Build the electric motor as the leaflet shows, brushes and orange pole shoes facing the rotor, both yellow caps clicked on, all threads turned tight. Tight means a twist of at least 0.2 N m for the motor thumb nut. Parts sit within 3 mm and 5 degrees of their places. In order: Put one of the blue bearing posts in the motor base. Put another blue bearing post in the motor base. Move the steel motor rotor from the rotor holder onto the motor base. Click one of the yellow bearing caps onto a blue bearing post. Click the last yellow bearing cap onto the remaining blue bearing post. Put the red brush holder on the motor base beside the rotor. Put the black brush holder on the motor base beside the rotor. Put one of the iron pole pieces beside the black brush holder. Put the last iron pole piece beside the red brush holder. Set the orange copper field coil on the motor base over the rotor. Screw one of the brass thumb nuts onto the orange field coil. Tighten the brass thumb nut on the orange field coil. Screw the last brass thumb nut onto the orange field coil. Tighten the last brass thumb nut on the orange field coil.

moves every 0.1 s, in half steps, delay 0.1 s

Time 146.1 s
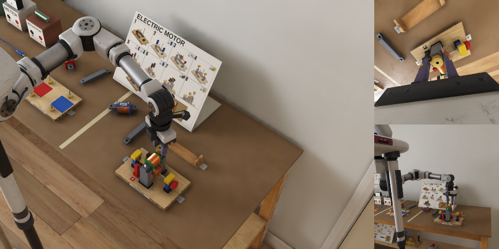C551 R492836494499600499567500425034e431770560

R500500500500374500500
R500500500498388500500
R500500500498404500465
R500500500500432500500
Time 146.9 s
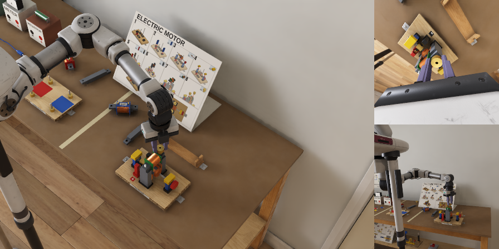C551 R491836494501600499594500535026e430767560

hold
hold
R502500500500550500500
R502500500502600500500
R502500500502626500500
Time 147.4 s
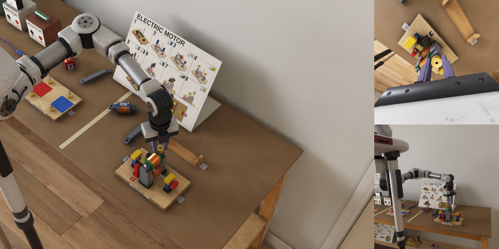C551 R491836494500600499597500526025e430767560

R500500500500628500500e500516502
R500500500500628500500
R500500500500628500500
R498500500500628500500
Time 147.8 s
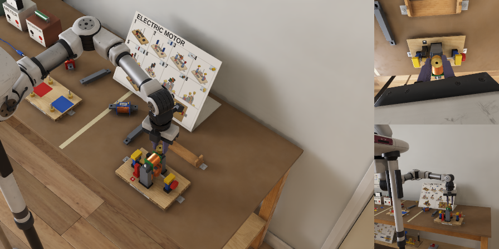C551 R492836494500600499581500442025e431770560

R498500500502628500500
R498500502502628500500
R498500502502628500500
R496500504502628500500e498510502
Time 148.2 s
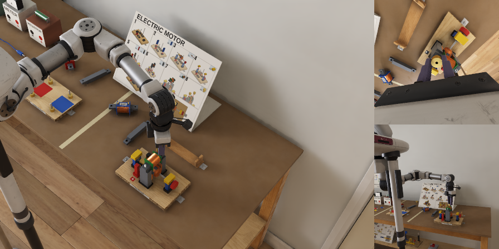C551 R492836493499600499505499400025e431771560

R496500504502628500500
R498500504502628500500
R499500506502628500500
R499500506502628500500
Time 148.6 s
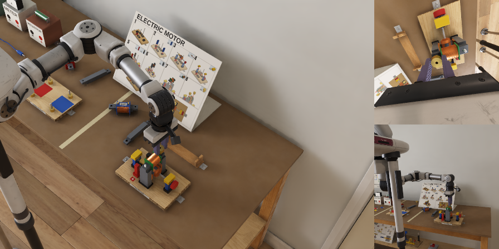C551 R492836493499600499425499434025e431773560

R499500506504628500500
R501500506504628500500
R501500508504628500500
R501500508502628500500
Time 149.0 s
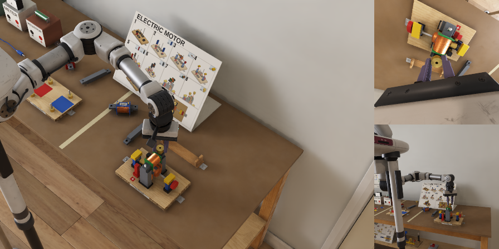C551 R491836493499600500402499518025e431774559

R503500508502628498500
R503500506502626498500e496508504
R503500506502626498500
R504500506502628498500
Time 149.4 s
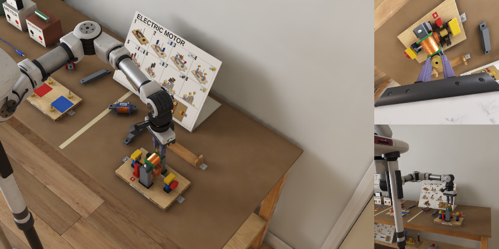C551 R491836493500600500453500588025e431775560

R504500506502626498500
R504500504502612498500
R504500504502594498510
R504500504502568498509
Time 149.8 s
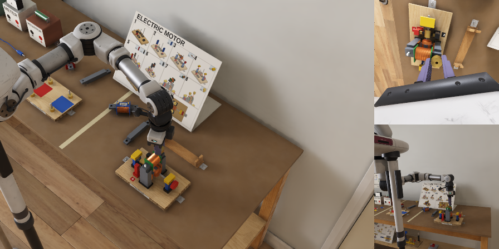C551 R491836493500600500536500593025e431776560

R504500502502542498500
R500500500500520498500
hold
hold
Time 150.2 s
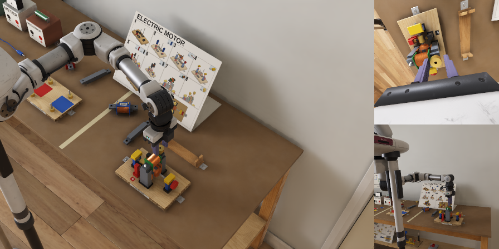C551 R492836494501600500565500576035e431775560

hold
hold
hold
R500500500500450500500e500504500
R500500500500400500500
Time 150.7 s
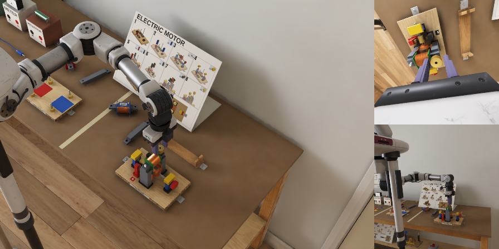C551 R492836494501600500565500576034e430776560

R500500500500374500500
R500500500500374500500
R500502500498372500500
R500500500498372500500e502502500
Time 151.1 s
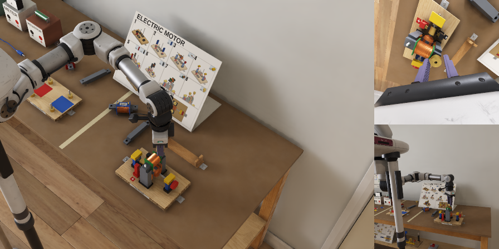C551 R492836494501600501484499599034e431775560

R500500502498372500500
R500500500500372500500
R500504500500372500500
R500498498498372500500
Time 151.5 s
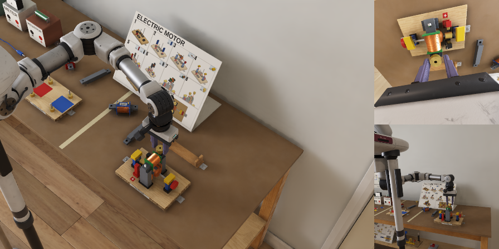C551 R492836494500600501413499549034e431775560

R500500500498372500500
R500500500500372500500
R500500500500372500500
R500498500500372500500
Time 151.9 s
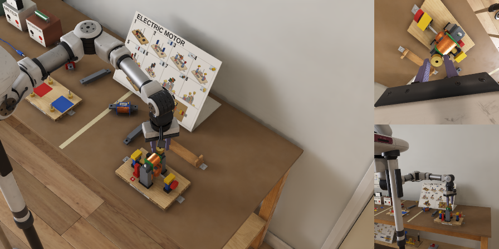C551 R492836494499600501408499462034e431774560

R500500500500372500500
R500500500500372500500
R500500500500372498500e496498502
R500500500500372498500
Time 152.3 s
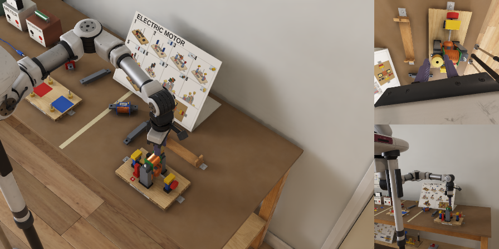C551 R492836494499600500473500404034e431772559

R500500498498374500500
R500498500498374500500
R498500500500372500500
R500500500500372500500e500496500
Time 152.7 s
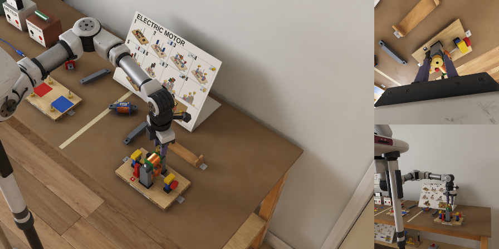C551 R492836494499600499548499412034e431771560

R502500500500372500500
R502500500500374500500
R500500500500386500500
R498500500500406500465
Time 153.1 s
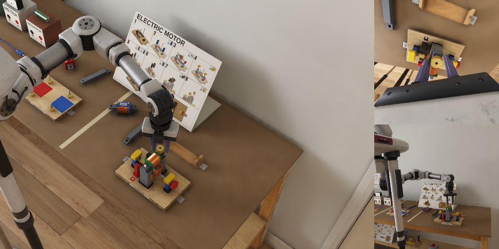C551 R492836494500600499600500493034e431769560

R500500500500432500500
R500500500500458500500
R500500500500480500500
hold
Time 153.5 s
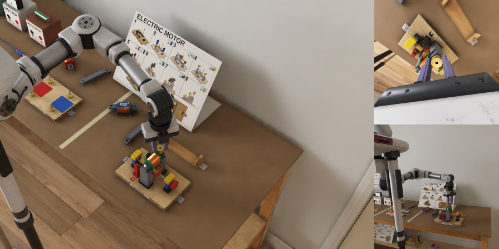C551 R491836494500600500594500535026e431768560

hold
hold
hold
R502500500500550500500
R502500500500600500500
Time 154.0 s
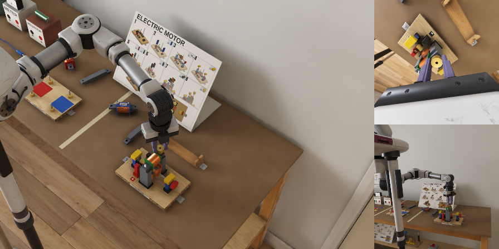C551 R491836494500600500594500535026e431768560

R502502500500626500500
R500502500500628500500
R500502500500628500500e500518502
R500502500500628500500
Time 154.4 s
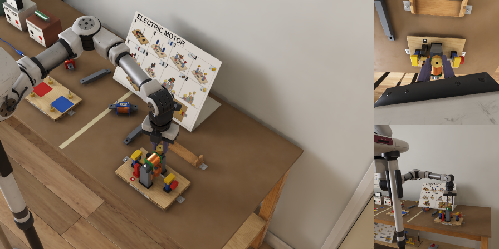C551 R492836494500600499587500451026e431769560

R498502500500628500500
R498502502500628500500
R498502502500628500500
R498502502502628500500
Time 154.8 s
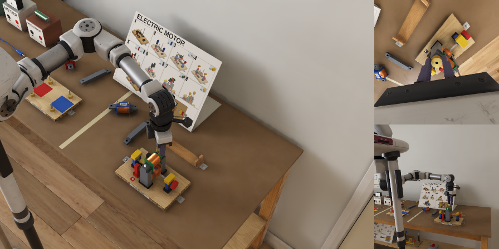C551 R492836493499600499516499401026e431772560

R498502502502628500500
R496502504502628500500e500508500
R496502504502628500500
R499502506502628500500
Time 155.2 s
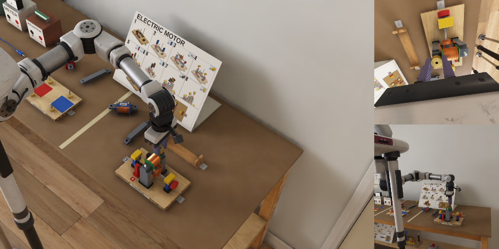C551 R492836493499600499441499419026e431773559

R499502506502628500500
R499502506504628500500
R501502506504628500500
R501502508502628500500
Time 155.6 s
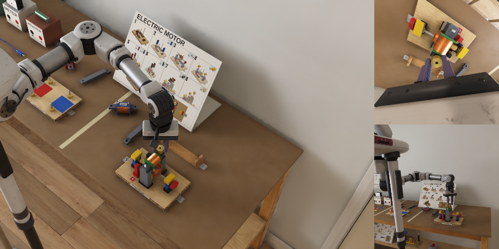C551 R492836493499600500400499507026e431774559

R501502508502626500500
R503502508502626500500e498508502
R503502506502628498500e496510504
R503502506502628498500
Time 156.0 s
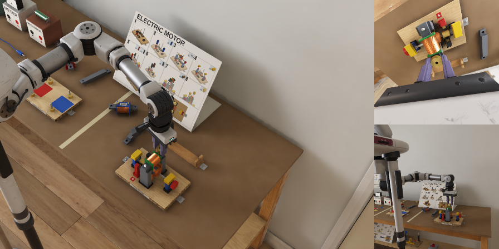C551 R491836493500600500434500575026e431775560

R503502506502628498500
R504502506502624498500
R504502504502612498500
R504502504502594498510
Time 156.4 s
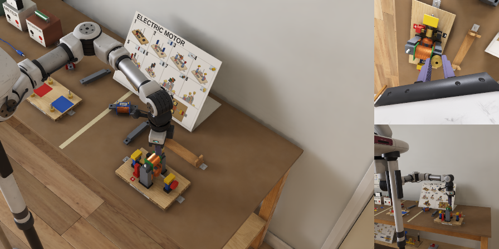C551 R491836493500600499528500596026e431776560

R504502504502568498508
R504502504502544498500
hold
R500500500502506500500
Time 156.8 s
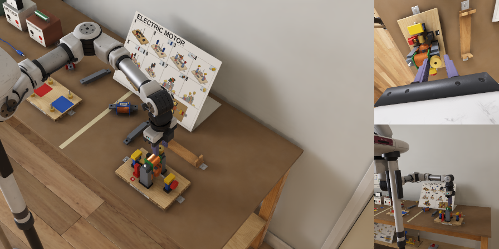C551 R492836494501600499566500575036e431776560

hold
R500500498500500500500
R500500500
hold
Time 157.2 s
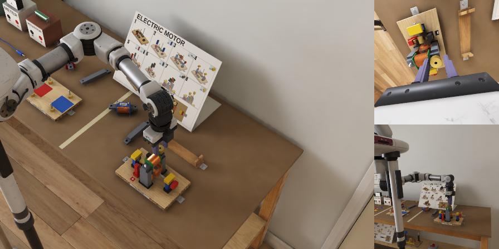C551 R492836494501600500566499575034e431776560

hold
hold
R500500500500450500500
R500500500500400500500e498504502
R500500500500374500500
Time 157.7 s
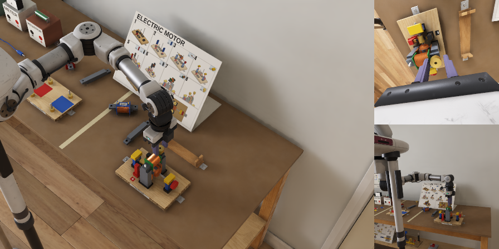C551 R492836494501600500558499582034e431775560

R500500500498374500500
R500498500498372500500
R498500500500372500500
R500500500500372500500e502500500
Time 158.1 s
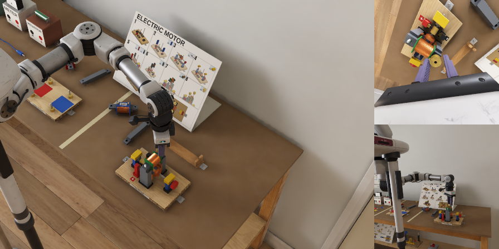C551 R492836494501600500473500596034e431775560

R500500500500372500500
R500500500498372500500
R498504498500372500500
R500500500500372500500
